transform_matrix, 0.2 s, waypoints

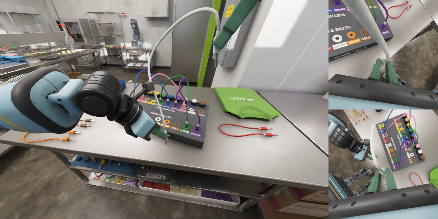R 458 -109 1265, 21 36 -91, 87 -49 1, 14. L 448 7 1010, 18 -58 -79, -85 -50 18, 14. Base. Head 0 37. Camera 214 0 1285, 80 0 -60, 0 -100 0
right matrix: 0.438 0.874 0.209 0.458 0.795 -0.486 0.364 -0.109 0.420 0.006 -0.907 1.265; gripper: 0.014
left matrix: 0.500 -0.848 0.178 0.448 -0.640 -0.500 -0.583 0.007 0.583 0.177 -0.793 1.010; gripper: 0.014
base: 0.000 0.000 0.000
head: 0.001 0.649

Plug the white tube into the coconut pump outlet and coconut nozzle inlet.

right matrix: 0.547 0.782 0.297 0.474 0.699 -0.623 0.352 -0.110 0.460 0.015 -0.888 1.242; gripper: 0.000
left matrix: 0.504 -0.840 0.200 0.458 -0.639 -0.519 -0.568 0.018 0.581 0.158 -0.798 1.016; gripper: 0.001
head: -0.002 0.649
